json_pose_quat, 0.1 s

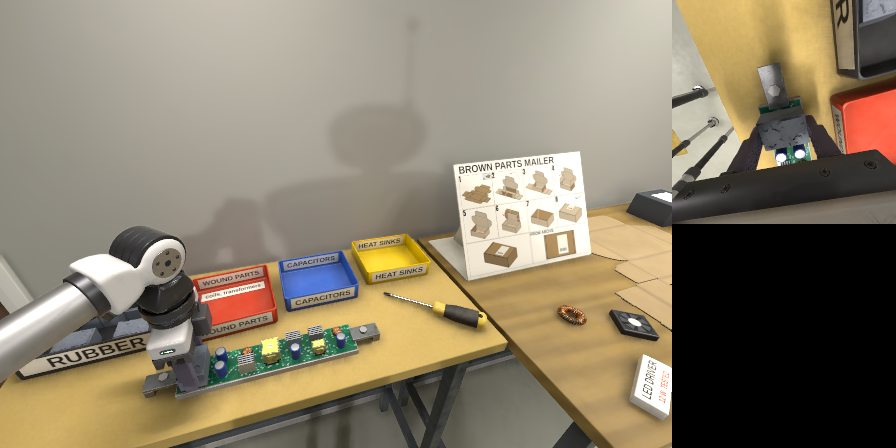R 602 148 890, 0 0 -100, 100 6 0, 57. Base. Camera 259 -19 1338, 84 -18 -51, -21 -98 0
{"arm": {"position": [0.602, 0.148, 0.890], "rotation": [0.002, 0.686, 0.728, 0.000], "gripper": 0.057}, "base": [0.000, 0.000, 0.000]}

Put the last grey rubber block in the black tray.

{"arm": {"position": [0.602, 0.148, 0.914], "gripper": 0.047}}
